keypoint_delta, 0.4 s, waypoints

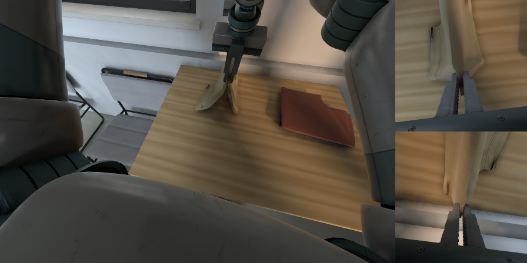R 162 309 636, 3 99 14, -98 0 21, 7. L 112 309 411, 4 98 19, 98 0 -22, 10. Base. Camera 501, 0 86 51, 100 0 0

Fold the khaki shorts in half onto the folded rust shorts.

R505456492496500499506501498 L500456493496501500505501499 B500500500
